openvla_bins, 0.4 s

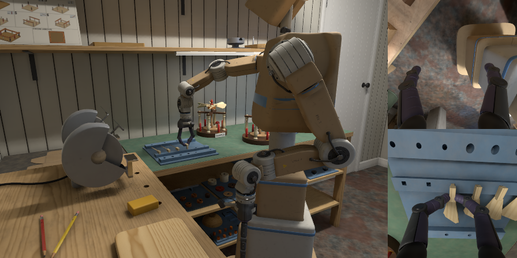R -45 82 1456, 1 97 24, -89 12 -44, 5, tips 0 -12 145, 0 10 146. L 163 363 843, 2 97 24, 23 -24 94, 126, tips 0 75 146, 0 -74 147. Base. Camera 1263, -1 -97 -24

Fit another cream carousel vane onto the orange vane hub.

128 111 123 128 128 128 0 128 128 128 128 128 128 128 128 128 128 128 128 255 128 128 128 128 128 128 128 128 128
